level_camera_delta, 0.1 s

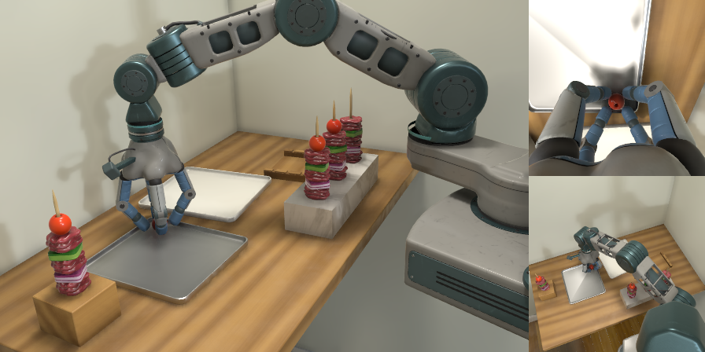R -216 481 924, 0 100 0, -29 0 96, 33, tips 0 -26 157, 26 0 157, 0 26 157, -26 0 157. Base. Camera 507, -2 40 92, 100 5 0

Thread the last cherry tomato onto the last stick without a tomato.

R500500500500500500493t500504500i496500500m500496500r504500500 B500500500
